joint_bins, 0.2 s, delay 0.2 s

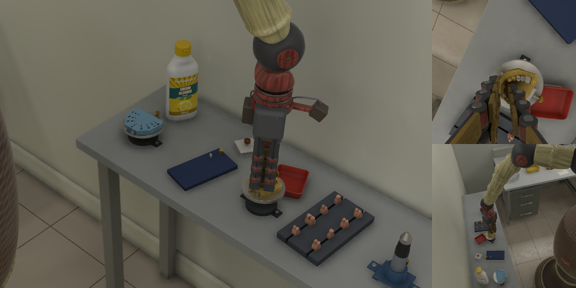R joints 54 43 38 73 1 26 -155, 388 -490 87, 0 0 -100, 98 18 0, 11. Torso joints 271. Camera -582 -682 947, 75 22 -63, 32 -95 5

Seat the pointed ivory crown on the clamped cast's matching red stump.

128 126 128 129 128 129 128 21 128
